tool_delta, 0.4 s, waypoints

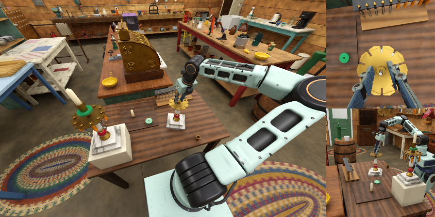R 104 490 525, -12 96 25, 91 0 42, 36. Base. Camera 1523, 0 74 67, 100 0 0

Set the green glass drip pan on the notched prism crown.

R493500494500500500502 B500500500
